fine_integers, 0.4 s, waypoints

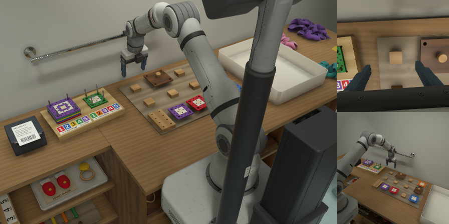R 761 -38 123, 17 1 -99, 5 -100 0, 90. Base. Camera -419 578 994, 63 -43 -64, -55 -83 2
76148,-3817,12275,-31242,-708,-2668,8977,0,0,0

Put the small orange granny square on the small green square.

76073,-18888,12201,-31126,-361,-4028,8977,-10,-3,0
